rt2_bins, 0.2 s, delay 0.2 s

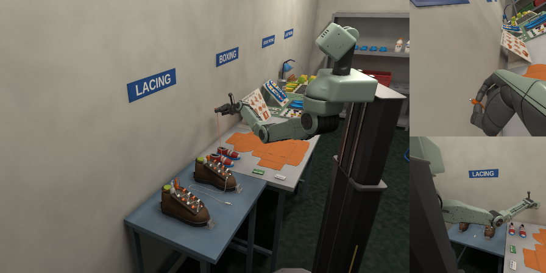R 477 -829 303, 89 -25 -38, -34 -92 -19, 0, tips 22 44 129, 26 67 131, 8 54 76, -14 52 67. Base. Camera 508 1066 1002, 2 -90 -43, -100 -2 -1

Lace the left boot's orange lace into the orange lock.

0 128 128 128 128 128 128 255 128 128 128 128 128 128 128 128 128 128 128 128 128 128 128
